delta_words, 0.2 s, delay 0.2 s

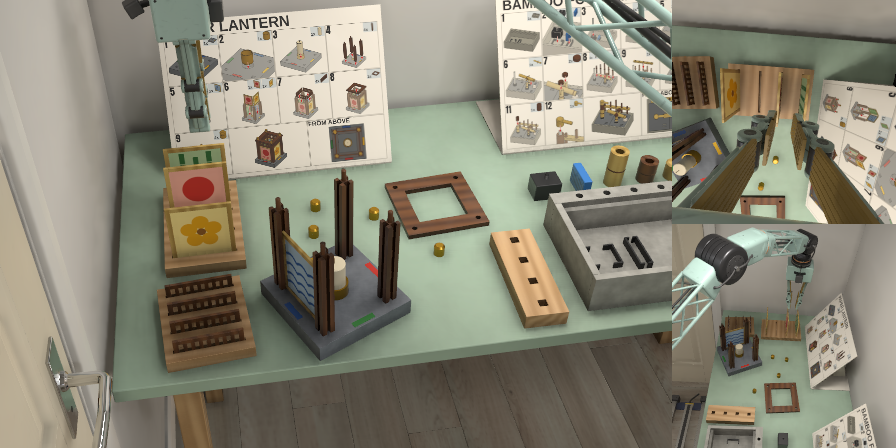R -235 796 1188, 2 100 -1, -10 1 100, 24. Base. Camera 1019, -1 66 75, 100 1 0

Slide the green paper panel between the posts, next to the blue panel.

R left 24 down 44 away 37 tipaway 1 ccw 4 tipleft 1 B500500500
